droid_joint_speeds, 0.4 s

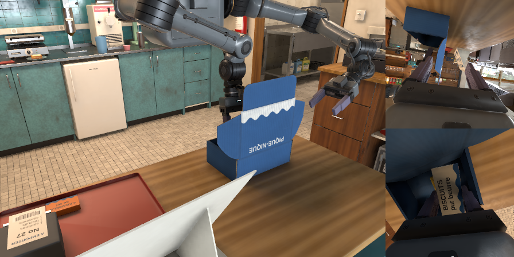R joints 91 14 -113 109 -72 -21 16, 421 -55 124, 25 -5 -97, -19 -98 0, 56. L joints 66 56 -83 77 -49 47 29, 532 228 190, 0 -88 -47, 100 0 1, 80. Torso joints 557. Base. Camera 1086 -636 537, -78 47 -41, 53 85 -2

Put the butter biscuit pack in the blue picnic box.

[-0.11, -0.54, 0.05, -0.56, 0.08, 0.09, -0.37, 0.49, 0.00, 0.00, 0.00, 0.01, 0.00, 0.00, 0.01, 0.15, -0.001, 0.000, 0.000, 0.000]
